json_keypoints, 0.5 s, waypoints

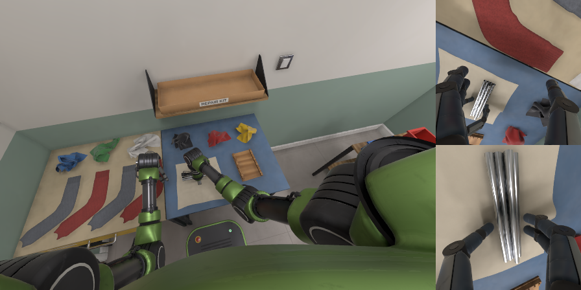R 475 19 808, 31 0 -95, 95 -1 31, 50, tips 0 -34 146, 12 33 147, -12 33 147. L 510 221 913, 0 0 -100, 94 35 0, 126, tips 0 75 145, 12 -74 147, -12 -74 147. Base. Camera 100 -15 1730, 51 -12 -85, -23 -97 0
{"right": {"points": [437.9, 18.9, 921.8, 441.5, 19.5, 796.9, 507.6, 18.9, 818.1], "thumb": [0.0, -33.5, 145.5], "index": [11.5, 33.1, 146.6], "middle": [-11.5, 33.1, 146.6]}, "left": {"points": [509.5, 221.7, 1032.9, 578.4, 246.6, 913.0, 441.4, 195.9, 912.8], "thumb": [0.0, 75.2, 145.4], "index": [11.5, -74.1, 146.5], "middle": [-11.5, -74.1, 146.5]}, "base": [0.0, 0.0, 0.000]}

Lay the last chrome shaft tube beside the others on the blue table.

{"right": {"points": [460.5, 19.4, 923.8, 444.1, 19.6, 799.3, 517.1, 19.0, 811.7], "thumb": [0.0, -36.8, 145.5], "index": [11.5, 34.9, 146.5], "middle": [-11.5, 35.0, 146.6]}, "left": {"points": [509.8, 221.9, 1032.7, 578.7, 246.8, 912.8, 441.7, 196.2, 912.5]}, "base": [0.1, 0.0, 0.000]}
